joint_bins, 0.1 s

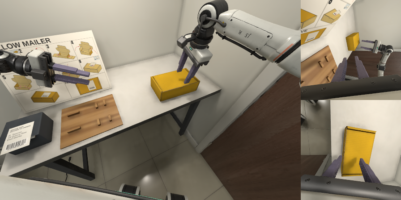R joints 92 16 -82 63 -96 86 -72, 621 -78 874, 20 10 -98, 85 47 22, 65. L joints 55 78 -58 79 -28 74 7, 488 335 910, 26 -89 -37, 18 -33 93, 30. Torso joints 243. Base. Head 9 49. Camera 147 12 1209, 65 10 -75, 15 -99 0

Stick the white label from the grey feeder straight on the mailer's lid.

130 125 130 117 127 123 120 129 121 133 128 121 139 142 116 59 128 128 128 128 128 128
